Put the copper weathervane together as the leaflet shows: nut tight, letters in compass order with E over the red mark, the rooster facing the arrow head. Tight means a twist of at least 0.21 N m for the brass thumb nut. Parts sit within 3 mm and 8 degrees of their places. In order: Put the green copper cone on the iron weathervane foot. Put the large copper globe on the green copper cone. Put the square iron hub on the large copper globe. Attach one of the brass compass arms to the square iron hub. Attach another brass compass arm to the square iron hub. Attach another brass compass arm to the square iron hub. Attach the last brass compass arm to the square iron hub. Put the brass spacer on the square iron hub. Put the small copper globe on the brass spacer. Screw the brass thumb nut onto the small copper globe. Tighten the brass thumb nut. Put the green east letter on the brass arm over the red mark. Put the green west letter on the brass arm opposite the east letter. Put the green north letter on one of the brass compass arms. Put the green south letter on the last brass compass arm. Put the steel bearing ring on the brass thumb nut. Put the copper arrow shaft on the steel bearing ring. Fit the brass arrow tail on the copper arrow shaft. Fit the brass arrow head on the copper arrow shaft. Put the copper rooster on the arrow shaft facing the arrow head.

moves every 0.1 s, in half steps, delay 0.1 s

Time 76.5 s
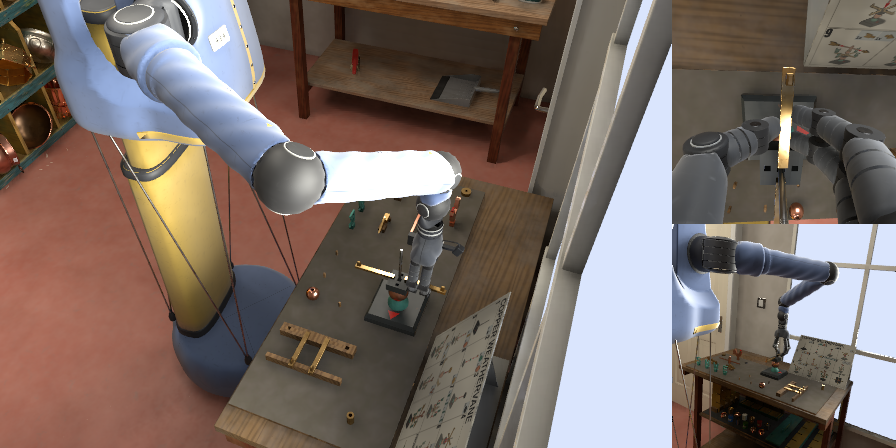C546 R547814504499600494458494409006t500486676i515515678m485515677e474674451

hold
hold
R499498502t500516492i500485494m500487494
Rt500506498i500495498m500495498
Rt500499500i500501500m500501500
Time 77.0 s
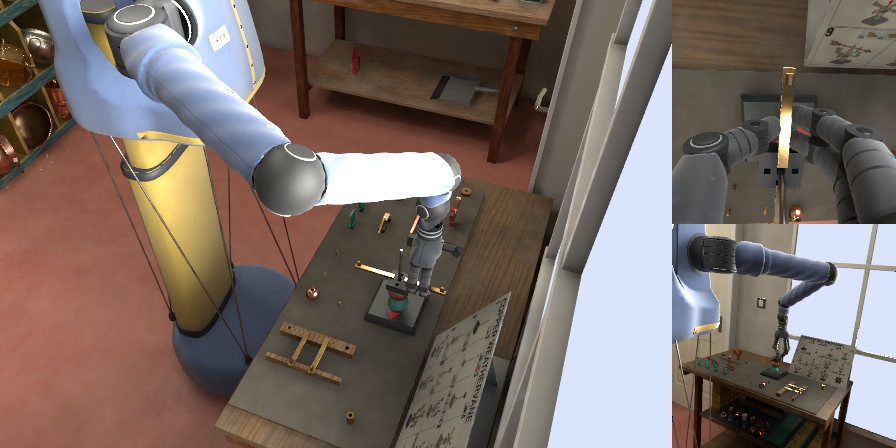C546 R547815504499600494458494409006t500486676i515515678m485515677e474675451

Rt500498500i500502500m500502500
Rt500497500i500503500m500503500
Rt500496500i500504500m500504500
Rt500491500i500507500m500508501
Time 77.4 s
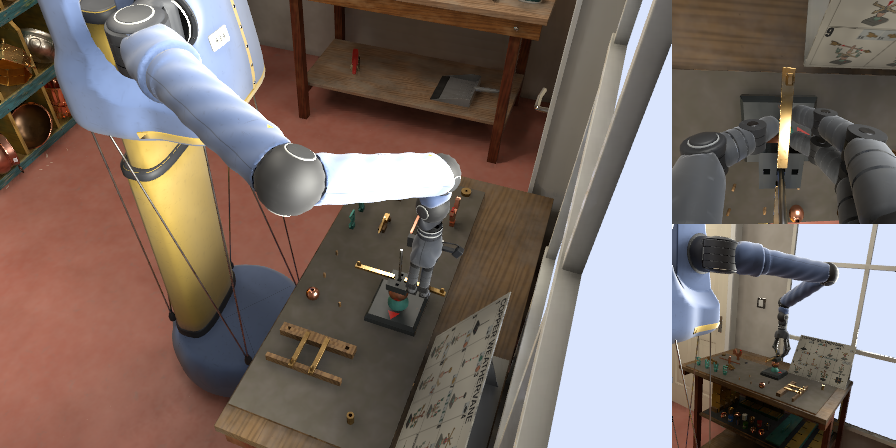C546 R547815504499600494459494409011t500483676i515517678m485517677e474675451

Rt500493500m500505501
Ri500504500
Rm500501500
hold
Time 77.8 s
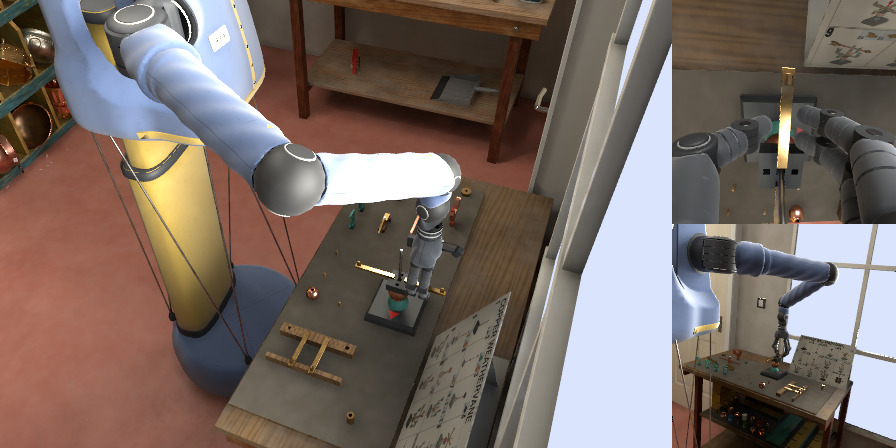C546 R547815504499600494459494409025t500475677i515524678m485523678e474675451

hold
R498472503t500499500i500501500m500501500
R493448500500504500500
R468448487500520500500m500501500
R438466474500540500500t500499500
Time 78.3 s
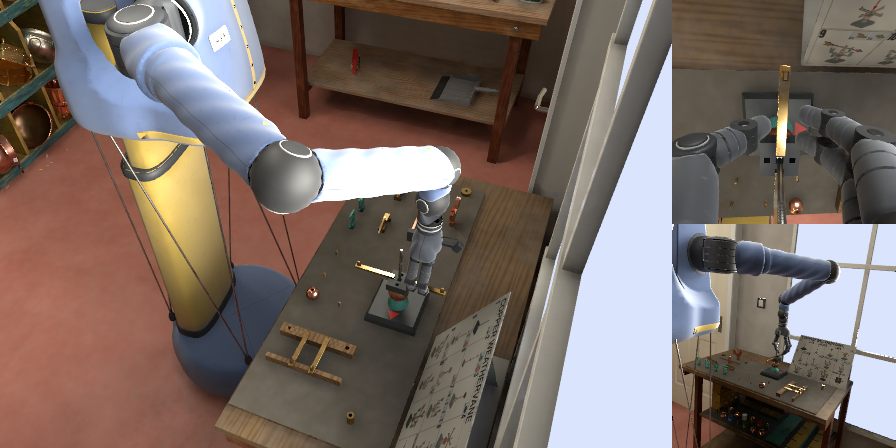C546 R546808504499600494456494410027t500475677i515524678m485524678e473672450

R414488462501556498500
R403508457501564498500
R400518454502566501500e407516452
R402516455502566501500
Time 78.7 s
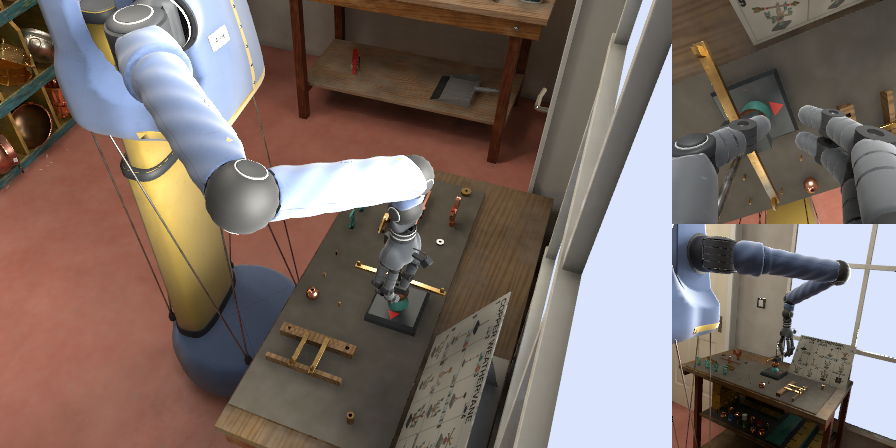C546 R528808494498600496423496436028t500474677i515524678m485524678e456673439

R401516457502566501500
R399516456502568501500
R399516456499568502500
R400518454499566502500e395512473
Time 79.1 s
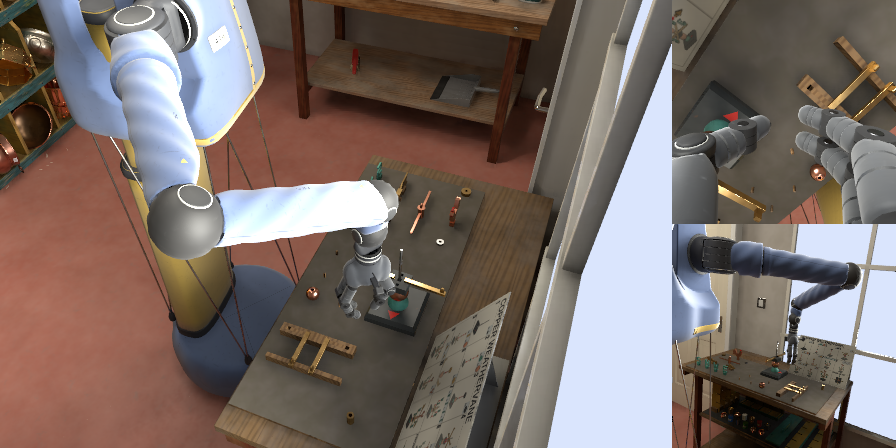C546 R507812484497600499402497481028t500474677i515524678m485524678e434676430

R401522457500564503500
R407530459500562503500
R427550468500550503500
R449566479500534503500
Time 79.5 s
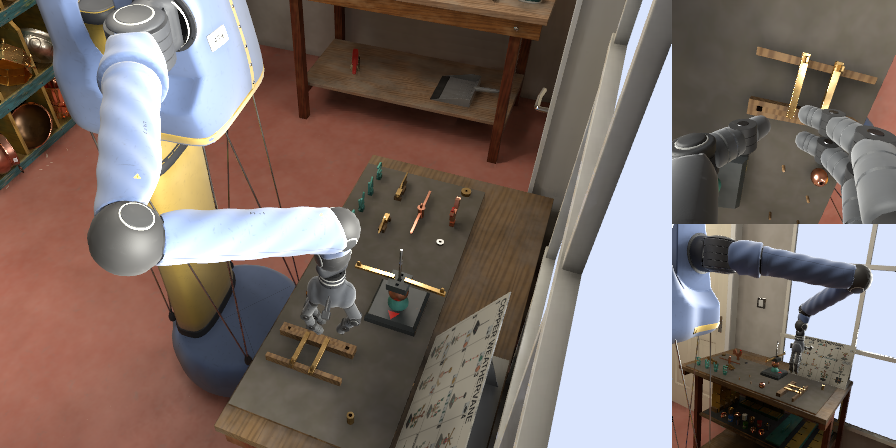C546 R487818474495600501404495527028t500474677i515525678m485524678e412680424

R472564490499518502500
R490548498e504514501
R497522500e506508502
Re496502499
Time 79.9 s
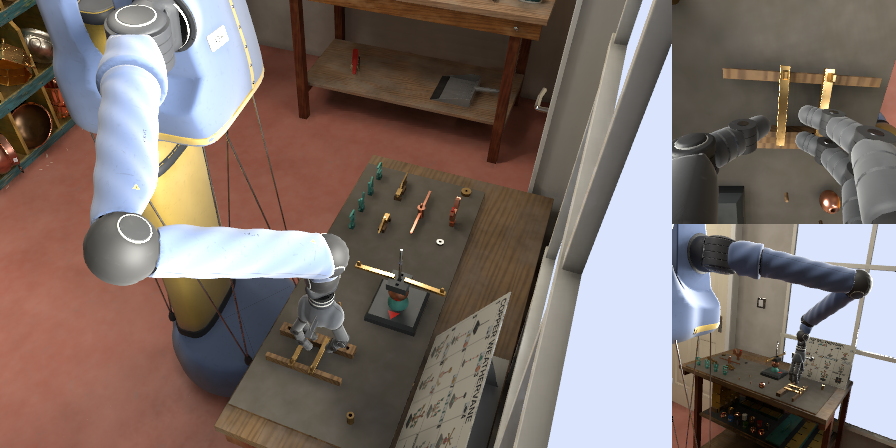C546 R482831471494600501408494538028t500474677i515525678m485524678e409685424

R498496503
hold
hold
hold
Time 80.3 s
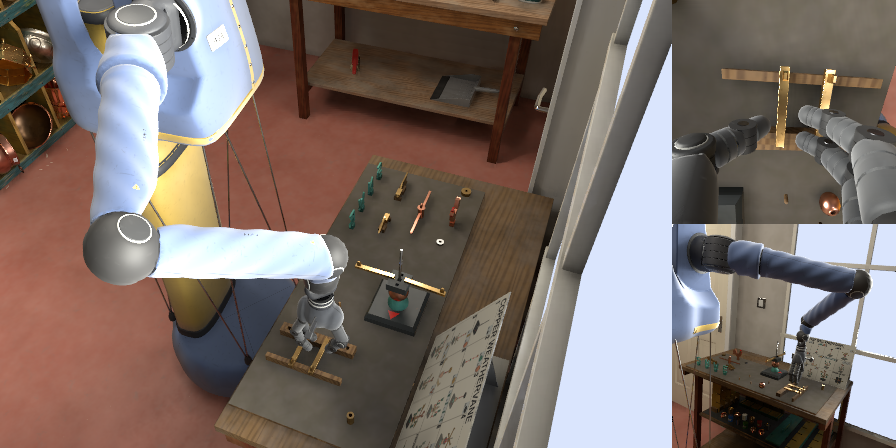C546 R481831471495600501408495538028t500474677i515525678m485524678e409685424

hold
R500498503
hold
hold
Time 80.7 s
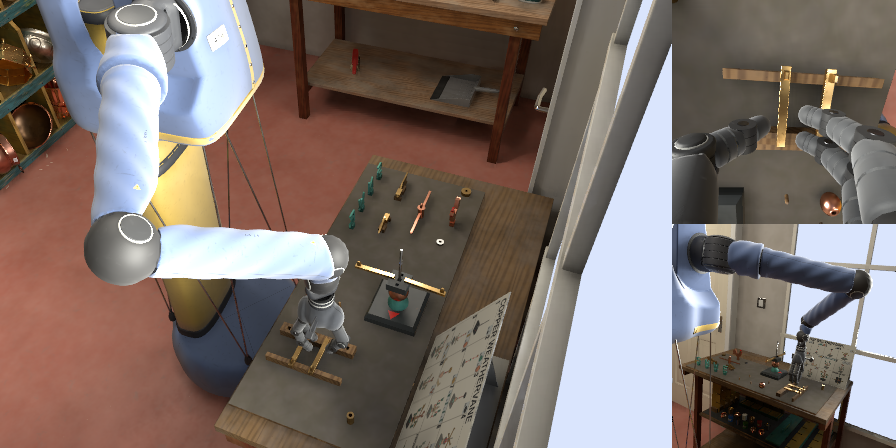C546 R482831471495600501408495538028t500474677i515525678m485524678e409685424

hold
R499510502
R499524502
R499530502501502498500
R499528502
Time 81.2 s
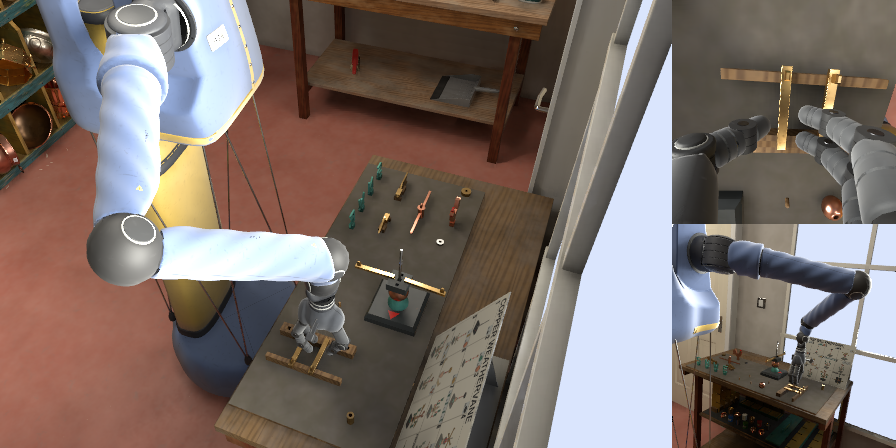C546 R482834471494600501408494538028t500474677i515525678m485524678e410686424

R499526502
R496522502
R499510502
hold
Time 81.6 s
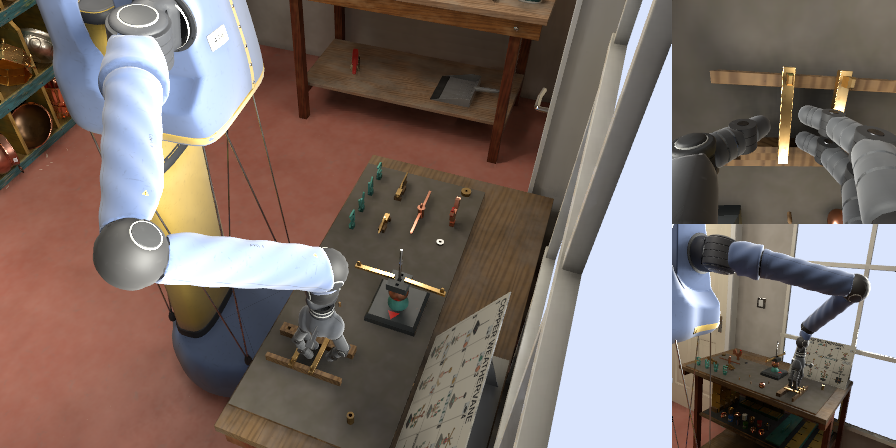C546 R482840471495600502408495539028t500474677i515525678m485524678e411689425

hold
Rt500504500i500495500m500496500
R498498503t500505500m500495500
Rt500505500i500494500
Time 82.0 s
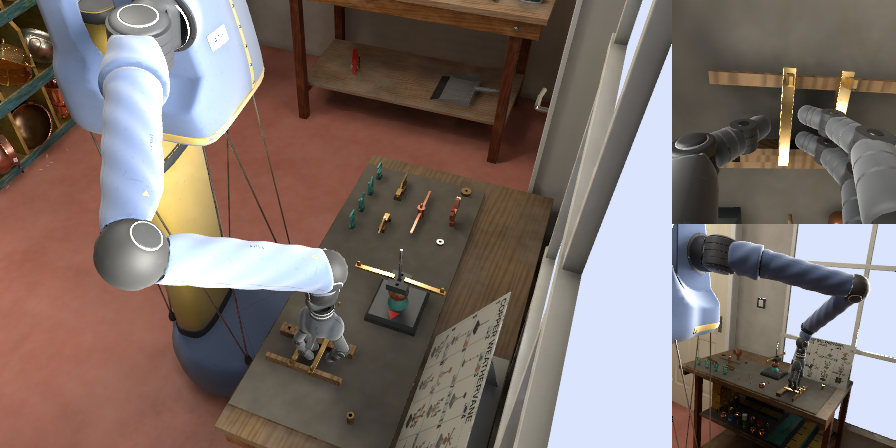C546 R482841471495600502408495539025t500476677i515523678m485523678e411690425

Rt500505500i500494500m500495500
Rt500505500i500494500m500495500
Rt500505500i500494500m500495500
Rt500505500i500494500m500495500
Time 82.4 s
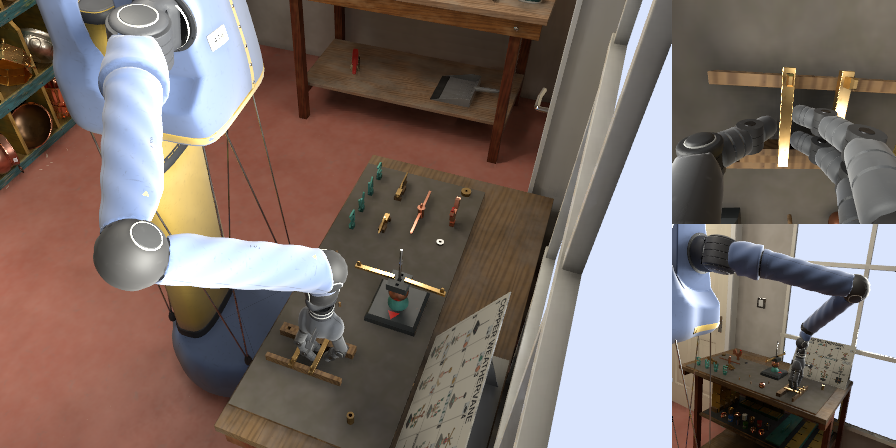C546 R482841471495600502408495539012t500482677i515516679m485517678e411690425

Rt500505500i500500499m500495500
Rt500504498i500496498m500497499
Rt500513494i500489495m500491496
Rt500520489i500481492m500484492
Rt500523489i500480492m500482492
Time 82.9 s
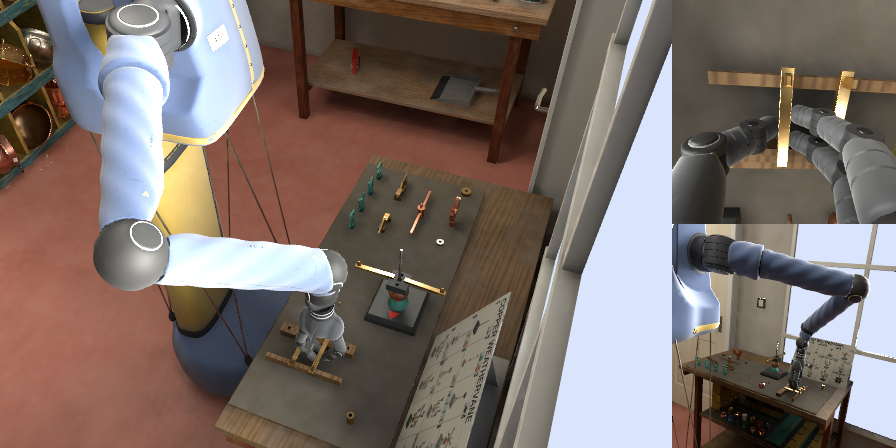C546 R482841471495600502408495539008t500484676i515515678m485515678e411690425

Rt500522489
hold
hold
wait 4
R498474503
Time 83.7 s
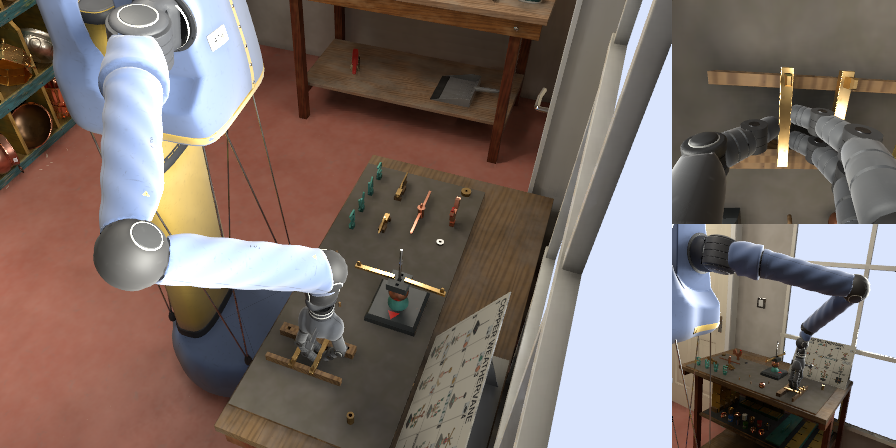C546 R482841471495600502408495539006t500485676i515513678m485514678e411690425

R500450503
R508436506e491472496
R518432513e506474499
R548432526e535476502
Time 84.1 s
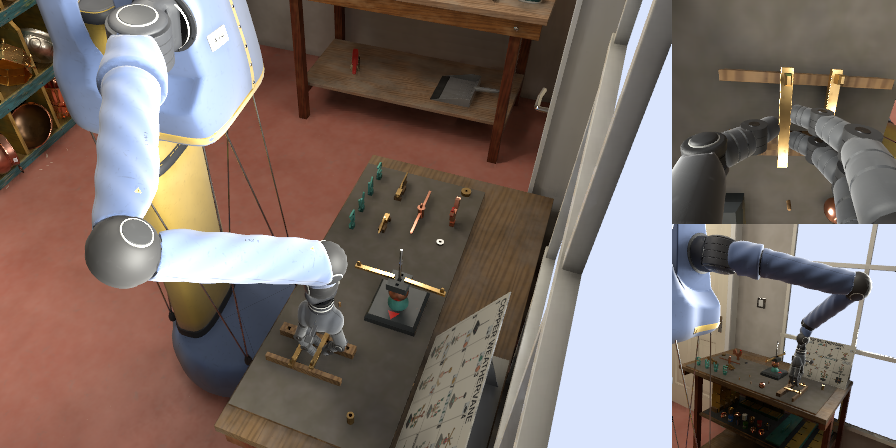C546 R482833471496600502408495539006t500485676i515513678m485514678e409686424

R571436538499500502500
R585442545
R586442548499502502500
R586442548
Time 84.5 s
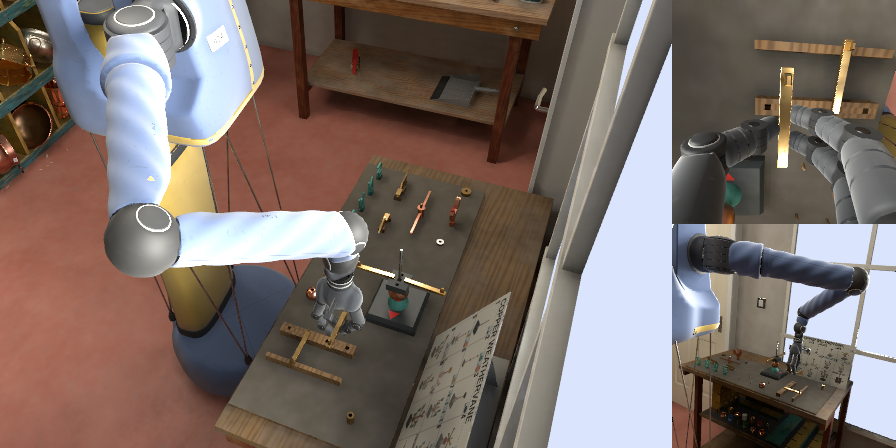C546 R495820478496600502408495539006t500485676i515513678m485514678e420681426

R584442547500502500500
R584442547e585474525
R583444546500502500500
R575462543
